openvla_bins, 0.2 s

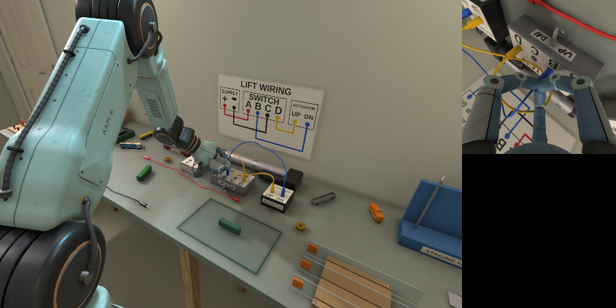R -12 50 852, 70 50 52, -56 -8 83, 0, tips 0 -9 133, 5 3 130, -8 6 134. Base. Camera 1391, 2 -87 -49

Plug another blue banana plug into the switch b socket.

123 125 124 128 128 128 37 128 117 132 140 135 133 116 135 134 128 128 128
